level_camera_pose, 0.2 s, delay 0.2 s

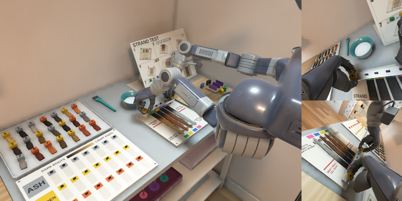R 123 634 994, 1 100 1, -66 2 -76, 18, tips 14 30 124, 25 63 126, 7 63 125, -10 40 64, -22 39 58. L -5 634 869, 0 100 0, 90 0 -43, 19, tips 16 -29 125, 24 -62 125, 6 -64 125, -10 -40 65, -21 -39 59. Base. Camera 692, 2 56 83, 100 -3 0
R531659498501600501434502424018t500500500i500500500m500500500r500500500l500500500 L499658467500600500590500457019t500500500i500500500m500500500r500500500l500500500 B500500500

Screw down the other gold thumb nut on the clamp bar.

R531659498501600500400501493003t504521493i497488496m499492497r500500496l501500497 L499658467500600500533500406003t501481494i498509497m499509496r500500496l501499496
